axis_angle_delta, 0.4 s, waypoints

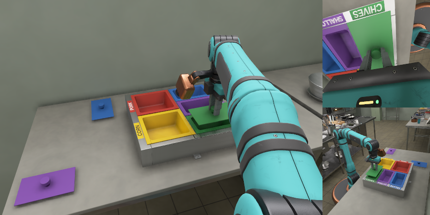R 482 -185 139, 0 0 -100, -100 2 0, 26. Camera -59 189 585, 79 -25 -57, -31 -95 -1

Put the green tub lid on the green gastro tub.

position: 0.0 0.1 -2.4; gripper: 1.7
